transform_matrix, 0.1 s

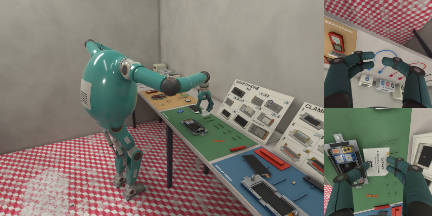R 364 -543 91, 13 -1 -99, 92 -37 13, 38, tips 0 -28 145, 12 27 147, -12 27 147. L 387 383 116, 38 -9 -92, -5 99 -12, 14, tips 0 16 129, 12 -15 131, -12 -15 131. Base. Camera -566 -1218 626, 58 70 -42, 76 -65 -2
right matrix: 0.365 0.921 0.132 0.364 0.930 -0.367 -0.014 -0.543 0.035 0.127 -0.991 0.091; gripper: 0.038; thumb: 0.000 -0.028 0.145; index: 0.012 0.027 0.147; middle: -0.012 0.027 0.147
left matrix: -0.925 -0.046 0.376 0.387 -0.086 0.992 -0.092 0.383 -0.369 -0.117 -0.922 0.116; gripper: 0.014; thumb: 0.000 0.016 0.129; index: 0.012 -0.015 0.131; middle: -0.012 -0.015 0.131
base: 0.000 0.000 0.000

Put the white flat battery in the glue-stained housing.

right matrix: 0.333 0.933 0.140 0.320 0.943 -0.332 -0.025 -0.550 0.023 0.140 -0.990 0.091; gripper: 0.024; thumb: 0.000 -0.021 0.143; index: 0.012 0.021 0.146; middle: -0.012 0.021 0.145
left matrix: -0.926 -0.047 0.375 0.387 -0.087 0.992 -0.091 0.383 -0.367 -0.117 -0.923 0.116; index: 0.012 -0.014 0.131; middle: -0.012 -0.014 0.131
